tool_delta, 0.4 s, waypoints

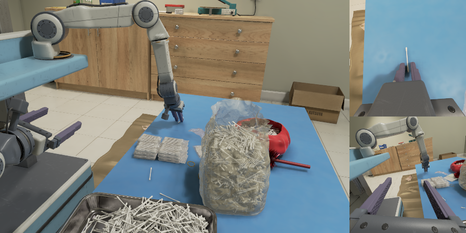R -270 279 627, 19 7 98, 93 30 -20, 80. L 39 525 1223, 23 79 57, 93 0 -36, 14. Camera 543, 1 39 92, 100 -4 0

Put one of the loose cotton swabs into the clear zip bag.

R500500500500500500500 L495500506500500500500
